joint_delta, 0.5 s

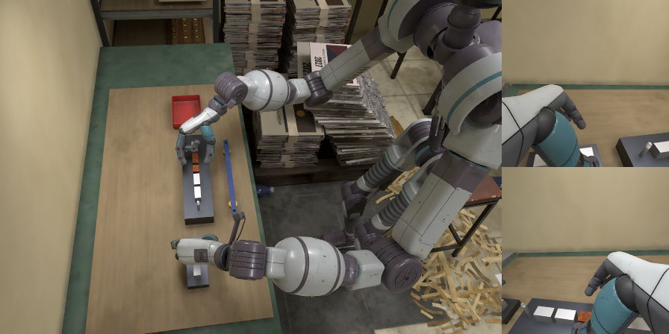R joints 42 15 -23 102 31 -69 48, 763 -3 113, 5 62 -78, 99 -10 -1, 33, tips 22 22 153, 21 97 155, 9 54 93. L joints 40 26 -3 90 55 -71 20, 791 275 99, 3 -62 -79, -100 -6 1, 33, tips 21 -22 153, 21 -96 155, 8 -54 93. Torso joints 532. Camera 774 794 1126, -14 -59 -80, -99 16 6

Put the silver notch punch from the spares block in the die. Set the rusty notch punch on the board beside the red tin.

R502496498495494504501483t500509500i501486500m500500499 L496498499499498506497484t500492500i501512500m500500500
